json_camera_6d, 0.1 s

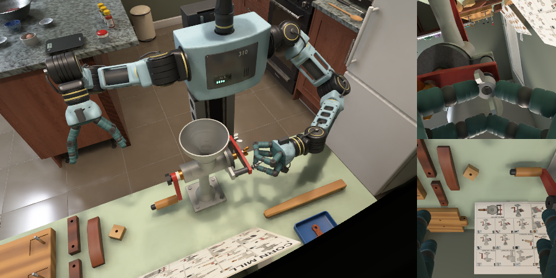R -301 27 711, 23 91 34, 93 -31 21, 112, tips 19 -66 131, 19 66 131, -19 66 131, -19 -66 131. L 132 71 781, -93 31 -20, 34 50 -80, 10, tips 19 13 108, 19 -13 108, -19 -5 107, -19 6 108. Base. Camera 832, -5 -65 -76
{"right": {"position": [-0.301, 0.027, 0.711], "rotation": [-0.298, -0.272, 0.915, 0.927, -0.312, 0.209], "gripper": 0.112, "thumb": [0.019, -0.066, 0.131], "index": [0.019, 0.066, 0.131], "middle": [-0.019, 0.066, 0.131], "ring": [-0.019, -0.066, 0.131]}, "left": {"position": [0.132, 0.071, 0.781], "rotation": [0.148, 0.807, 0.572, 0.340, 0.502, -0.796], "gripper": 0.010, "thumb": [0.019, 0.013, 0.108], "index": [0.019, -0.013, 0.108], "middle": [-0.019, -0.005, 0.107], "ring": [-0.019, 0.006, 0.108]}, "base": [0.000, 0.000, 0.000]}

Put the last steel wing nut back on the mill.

{"right": {"position": [-0.301, 0.027, 0.711], "rotation": [-0.298, -0.273, 0.915, 0.927, -0.312, 0.209], "gripper": 0.112, "thumb": [0.019, -0.066, 0.131], "index": [0.019, 0.066, 0.131], "middle": [-0.019, 0.066, 0.131], "ring": [-0.019, -0.066, 0.131]}, "left": {"position": [0.126, 0.073, 0.781], "rotation": [0.151, 0.806, 0.572, 0.339, 0.502, -0.796], "gripper": 0.000, "thumb": [0.019, 0.008, 0.105], "index": [0.019, -0.005, 0.103], "middle": [-0.019, 0.001, 0.102], "ring": [-0.019, -0.001, 0.103]}, "base": [0.000, 0.000, 0.000]}
